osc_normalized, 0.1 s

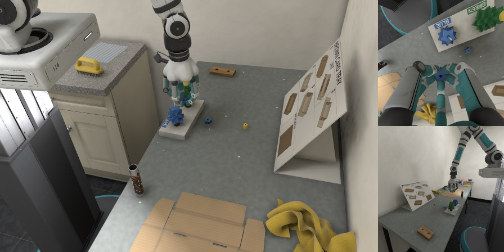R 436 142 976, 1 0 -100, 100 10 1, 20, tips 0 -18 145, 16 -6 146, 10 14 146, -11 15 145, -18 -6 145. Base. Camera 670 -678 1568, -20 74 -64, 98 21 -7

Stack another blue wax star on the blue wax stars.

[-0.072, 0.070, 0.050, 0.005, -0.001, 0.028, 0.93, 0.000, 0.000, 0.000, 0.000, 0.000, 0.000, 0.000, 0.000, 0.000, 0.000, 0.000, 0.000, 0.000, 0.000, 0.000, 0.000, 0.000, 0.000]
